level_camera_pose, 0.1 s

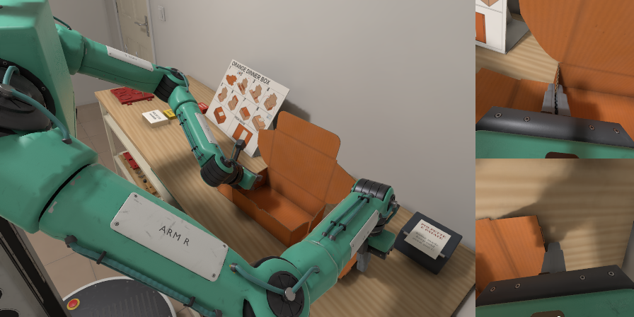R 346 624 440, 14 98 -15, 66 -20 -72, 0. L 94 600 754, 63 53 57, 67 0 -74, 2. Base. Camera 1474, 3 57 82, 100 -5 0
R586656360514598485566480428000 L524650439563553557567500426002 B500500500

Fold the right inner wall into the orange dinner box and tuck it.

R587656360514598485566480428002 L523653438564550559567501426003
